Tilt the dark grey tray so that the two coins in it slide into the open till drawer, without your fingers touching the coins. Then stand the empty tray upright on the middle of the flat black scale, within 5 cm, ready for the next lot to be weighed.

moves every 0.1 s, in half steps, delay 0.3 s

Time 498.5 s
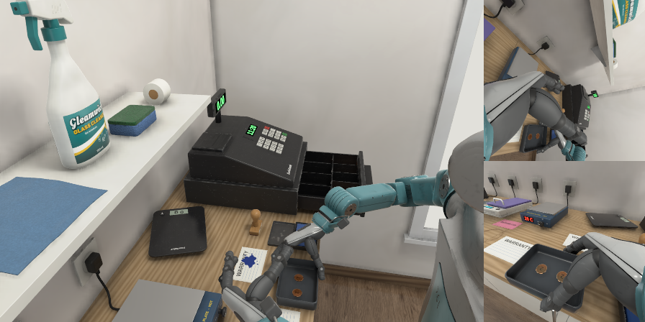C529 R530678421488580442402500521096t515481619i521600626m504595625e624654477 L504611368531483594583457465096t515512623i521394624m504394625e539657268

R500488502t499522504i499485503m500488500
R500480500t499520503
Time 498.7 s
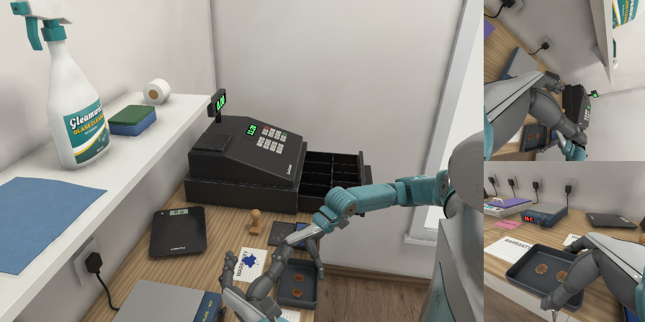C529 R530678421488580442402500520096t516486621i521599626m504596625e624654477 L504611368531483594583457465096t515512623i521394624m504394625e539657268

R500466502i499484503
R501450504
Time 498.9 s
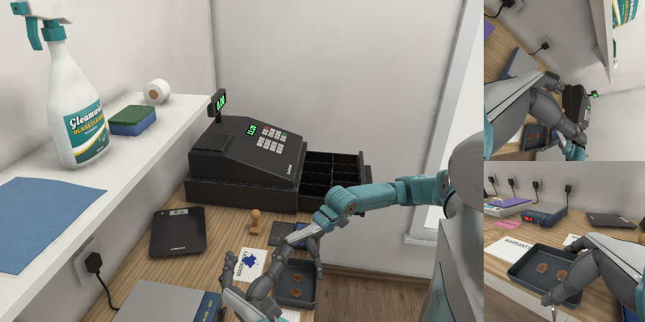C529 R530677421488581442402501520096t516487622i521600626m504597625e624654477 L504611369531483594583457465096t515512623i521394624m504394625e539657268

R502442507
R506446510498498500500
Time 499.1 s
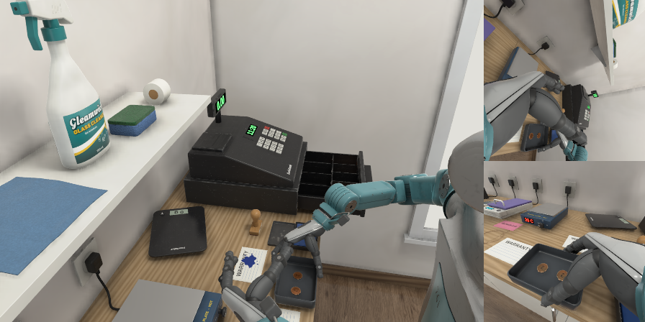C529 R530674421488581442402500520096t516488623i521599626m504598625e623652478 L504611368531483594583457465096t515512623i521394624m504394625e538657268

R504464509
Rt498519502m501486499
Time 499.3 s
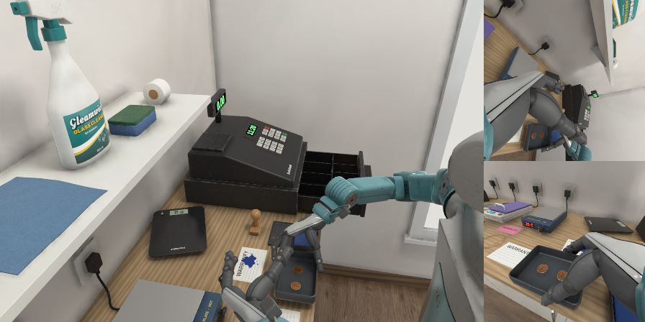C529 R530668422488581442402500520096t516488623i521599626m503598625e621650479 L504611369531483594583457465096t515512623i521394624m504394625e538657268

R500496500
hold
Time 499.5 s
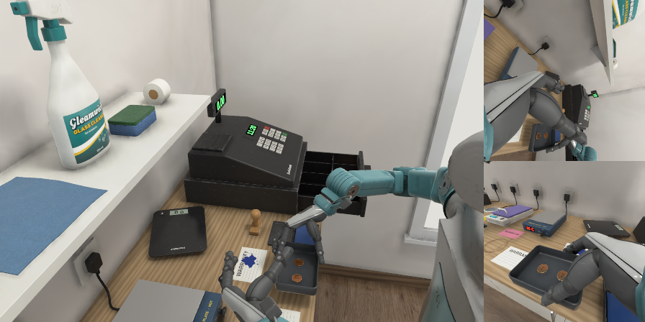C529 R531664423489580442402501520096t516488623i521599626m503598625e621647481 L504611368531483594583457465096t515512623i521394624m504394625e539657268

hold
R502484509500498500500t497517502i499483503m501485500
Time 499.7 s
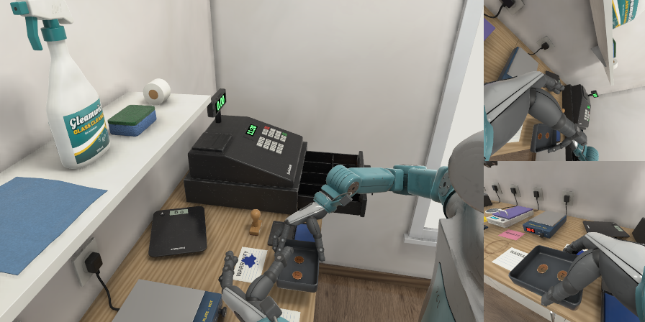C529 R531663423489580441402501520095t516488623i521599626m504598625e621647481 L504611368531483594583457465096t515512623i521394624m504394625e539657268

R505468520500496500500
R511454538502490500500
R515450555502486500500
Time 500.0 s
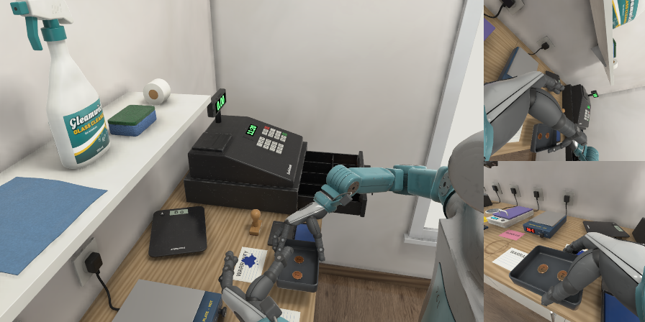C529 R531663423489580441402501519095t516488623i521599626m504598625e621646481 L504611369531483594583457465096t515512623i521394624m504394625e539657268

R517450577502480500500e534442519
R520452592503476503500e530458510
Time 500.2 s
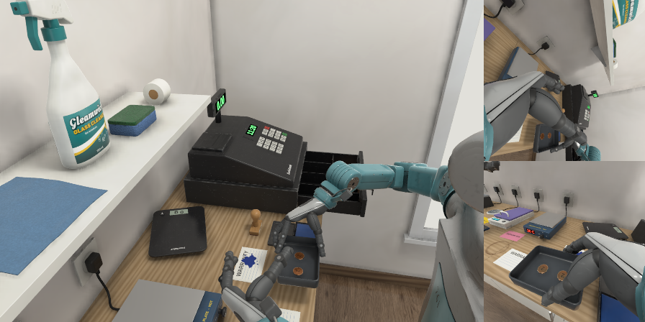C529 R532659426490580441402501517096t515488623i521599626m504598625e623641484 L504611368531483594583457465096t515512623i521394624m504394625e539657268

R524458599507476504500e524476504
R528464600509476504500e514490502
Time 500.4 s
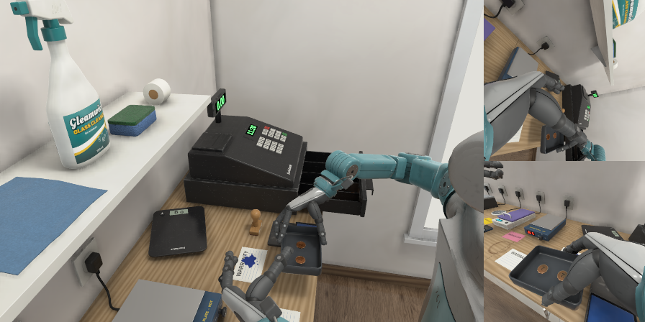C529 R534653432494581442401500512096t515488623i521599626m504598625e626635486 L504611368531483594583457465096t515512623i521394624m504394625e539657268

R527468602514478503500e506494501
R527472604517480506500e501490502
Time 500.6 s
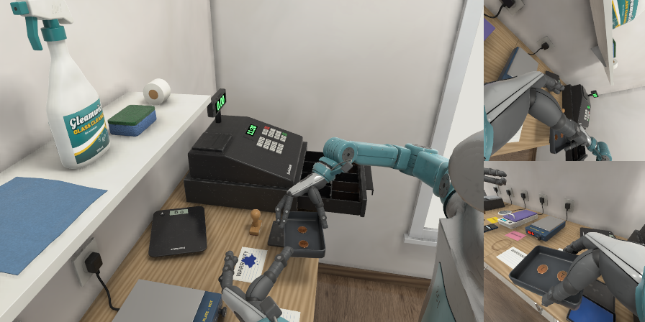C529 R536648443498582443400499503096t515488623i521599626m504598625e629632486 L504611368531483594583457465096t515512623i521394624m504394625e539657268

R529474604521480507500
R531476603523480508500
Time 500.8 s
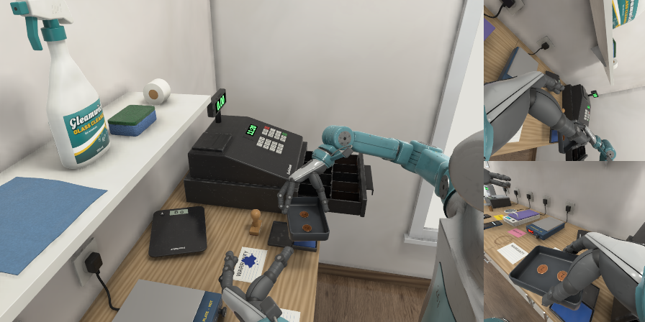C529 R539645454501584446400497494096t515488623i521599626m504598625e630631486 L504611368531483594583457465096t515512623i521394624m504394625e539657268

R531476603526482511500
R534478602528484513500t498516502m502485500
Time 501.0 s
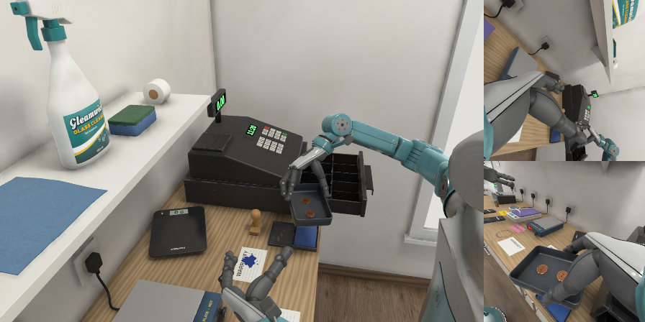C529 R542642465502587451401495487096t515488623i521599626m504598625e630630487 L504611368531483594583457465096t515512623i521394624m504394625e539657268

R538478603529486516500
R540480603530488518500
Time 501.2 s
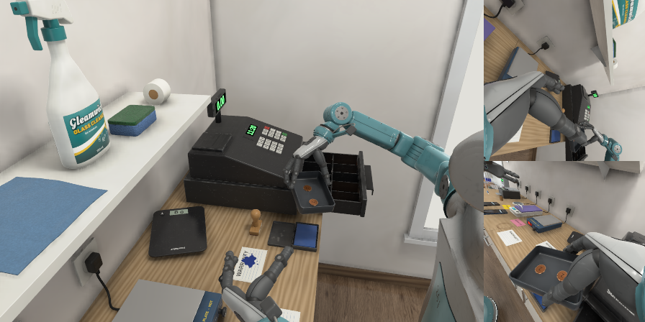C529 R545639476502591459402492479096t515488623i521599626m504598625e630628487 L504611368531483594583457465096t515512623i521394624m504394625e539657268

R542484602532492519500
R543488598532496519500
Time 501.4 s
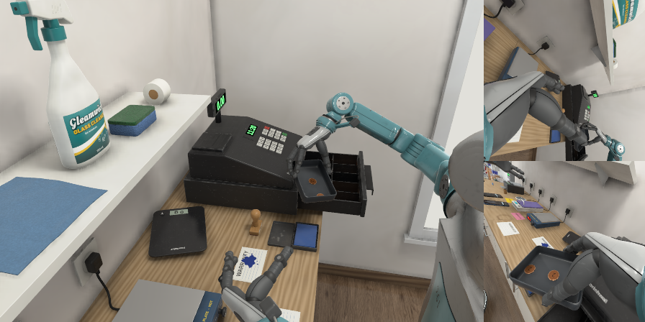C529 R549637487498595468404489473096t515488623i522599626m504598626e630627487 L504611368531483594583457465096t515512623i521394624m504394625e539657268

R545490592534498521500
R545494584534500521500
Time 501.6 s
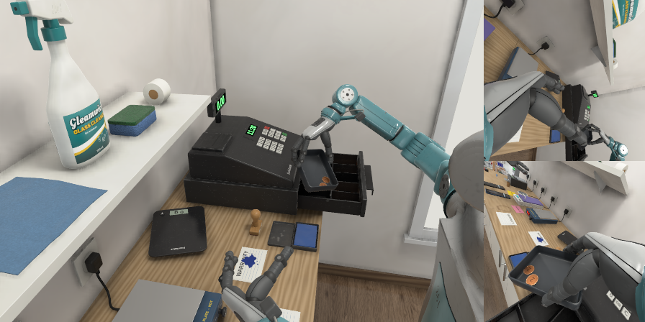C529 R553635498492597478407485468096t515488623i522599626m505598626e630627487 L504611368531483594583457465096t515512623i521394624m504394625e539657268

R543498575534502521500
R539502564532502521500
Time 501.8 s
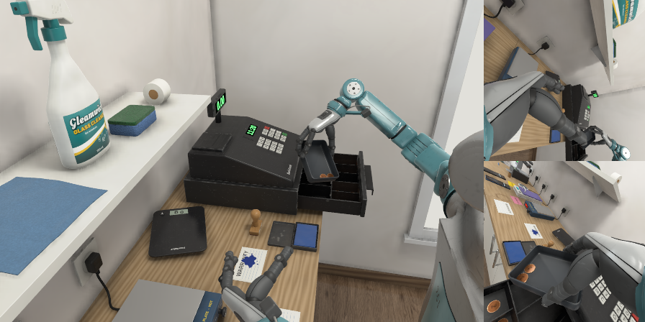C529 R557633509484598489408481465096t515488623i522599626m505598626e630629487 L504611368531483594583457465096t515512623i521394624m504394625e539657268

R537504549532500521500t499515502i498482503
R534508538534500521500
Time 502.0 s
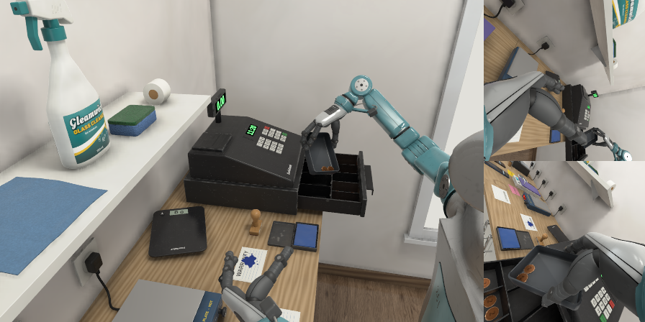C529 R561632518476597501410478462096t515488623i522599626m505598626e631632486 L504611368531483594583457465096t515512623i521394624m504394625e539657268

R531510524534502521500
R528510513532502521500
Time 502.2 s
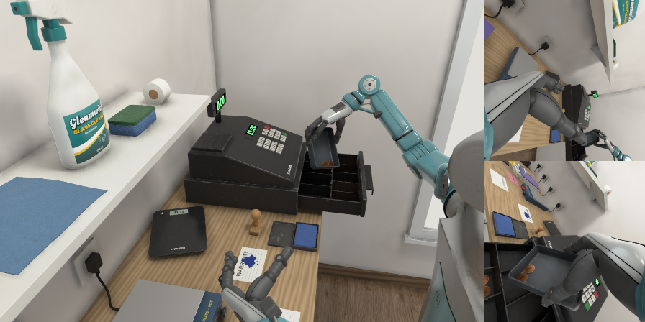C529 R565632524468594512412475460096t515488623i522599626m505598626e631636485 L504611369531483594583457465096t515512623i521394624m504394625e539657268

R527512501532500521500
R525514492531500523500
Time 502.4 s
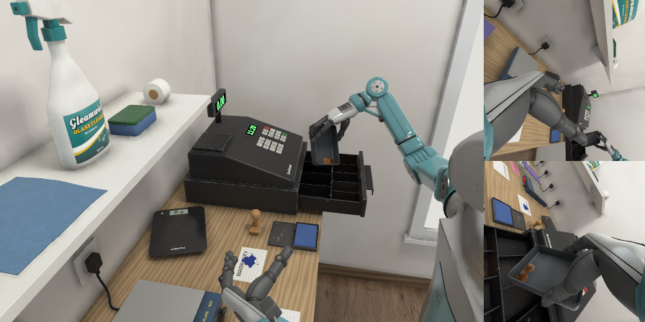C529 R568633528460589523414473456096t515487622i522599626m505597626e632641482 L504611369531483594583457465096t515512623i521394624m504394625e539657268

R523516483531500523500
R522514479530500520500
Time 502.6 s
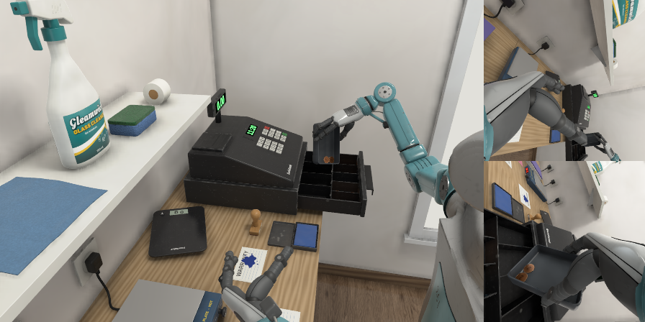C529 R571633530454582534416472453096t516487622i522598626m505597626e633648479 L504611369531483594583457465096t515512623i521394624m504394625e539657268

R521510476528500520500
R519508476528500520500
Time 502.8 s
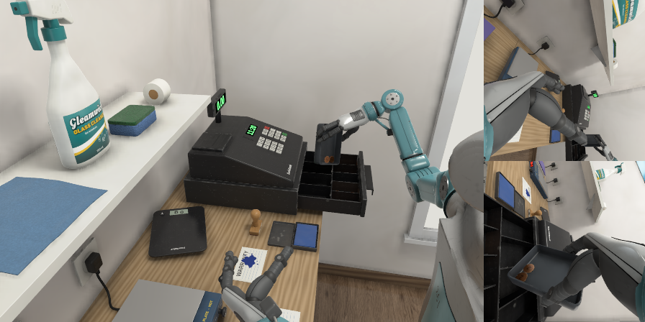C529 R573635529447573543419470450096t516487622i522598626m505597626e633655474 L504611369531483594583457465096t515512623i521394624m504394625e539657268

R517506475526500519500
R517506475524500519500
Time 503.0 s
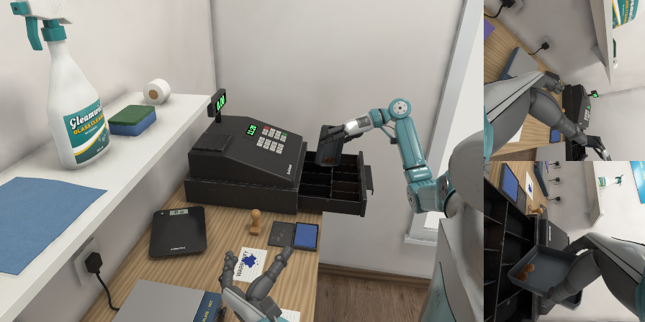C529 R575636527442564550421470447096t516487622i522598626m505597626e632661470 L504611369531483594583457465096t515512623i521394624m504394625e539657268

R514506477524500519500
R514506479525500517500
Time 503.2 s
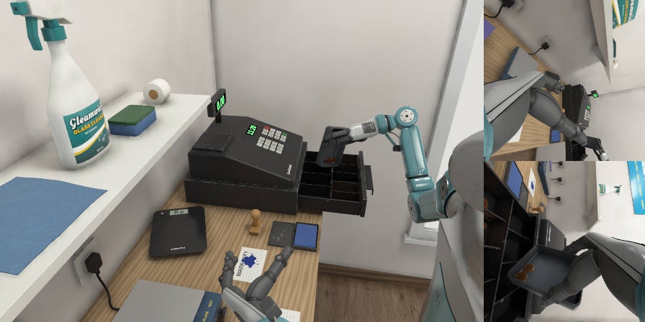C529 R577636524438554557423470444096t516487622i522598626m505597626e632667465 L504611369531483594583457465096t515512623i521394624m504394625e539657268

R513508481523498516500
R515510481523500516500
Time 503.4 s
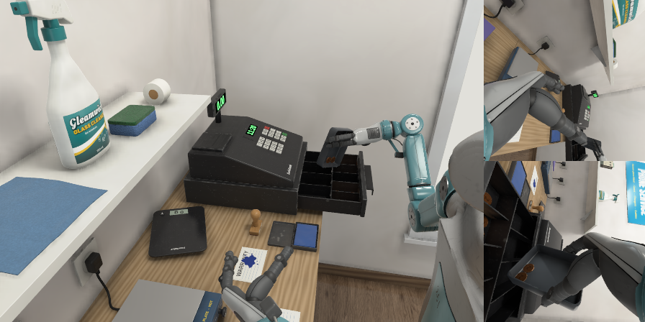C529 R579636522434544561425470441096t516487622i522598626m505597626e630671460 L504611369531483594583457465096t515512623i521394624m504394625e539657268

R513508483519500515500
R507506487516500510500
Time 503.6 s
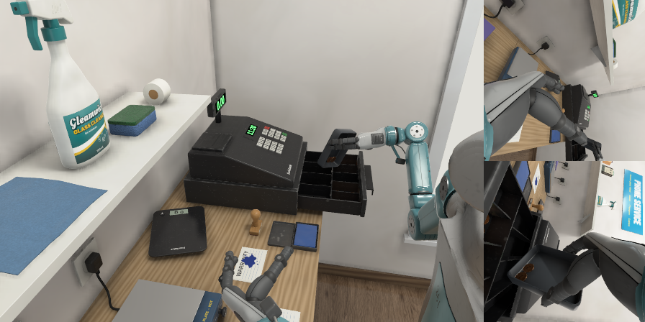C529 R580636520432534565427471439096t516487622i522598626m505597626e629674456 L504611369531483594583457465096t515512623i521394624m504394625e539657268

R504504493509500506500
hold
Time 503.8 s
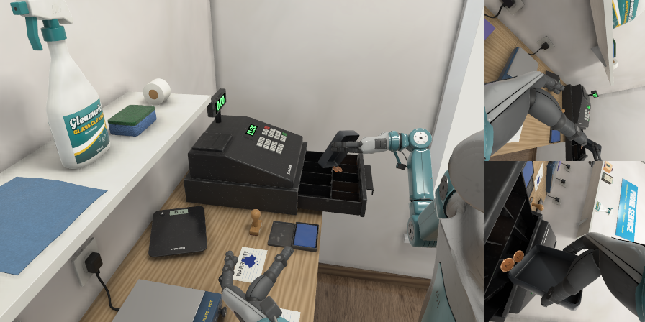C529 R582637518430525567428472436096t516487622i522598626m505597626e628677451 L504611369531483594583457465096t515512623i521394624m504394625e539657268

hold
hold
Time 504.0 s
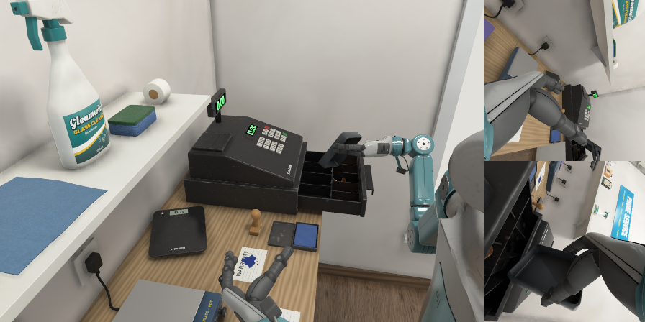C529 R582638517430519568429472435096t516487622i522598626m505597626e627678450 L504611368531483594583457465096t515512623i521394624m504394625e539657268

hold
hold
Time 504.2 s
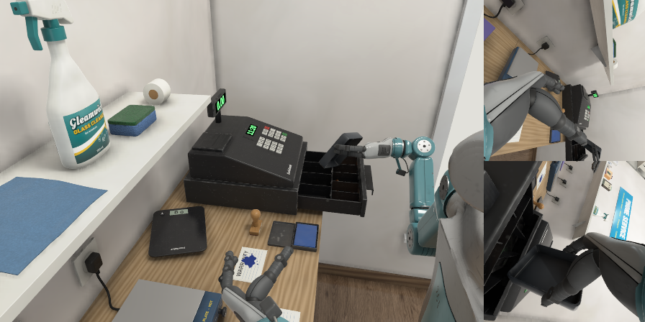C529 R583638517429518568429472435096t516487622i522598626m505597626e627678449 L504611369531483594583457465096t515512623i521394624m504394625e539657268

R484492490497500497500
R468484479491500494500
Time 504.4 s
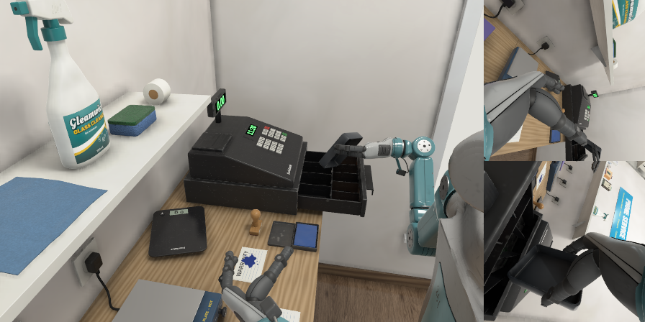C529 R582638517429519568430472435096t516487622i522598626m505597626e627678449 L504611368531483594583457465096t515512623i521394624m504394625e539657268

R456478472485502488500
R450476471479504484500
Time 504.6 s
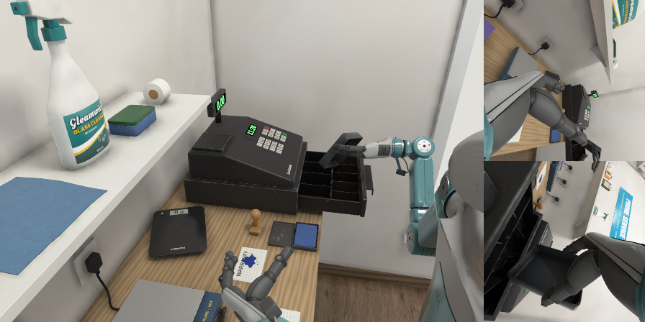C529 R582638517429519568429472435096t516487622i522598627m505597626e626678449 L504611369531483594583457465096t515512623i521394624m504394625e539657268

R442476467474506481500
R437474463470508480500
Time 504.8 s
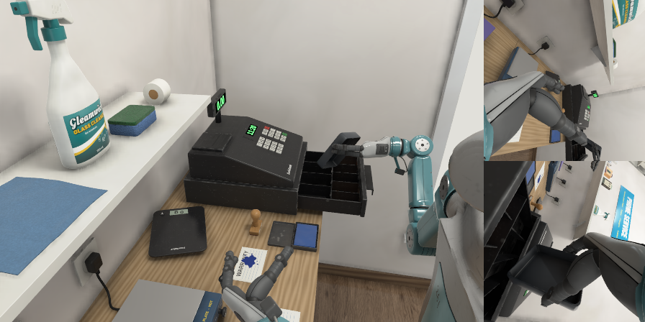C529 R578636514430524567428472436096t516487622i522598627m505597626e626677451 L504611368531483594583457465096t515512623i521394624m504394625e539657268

R434474460468512481500t498515502i498481503
R434476460468514481500
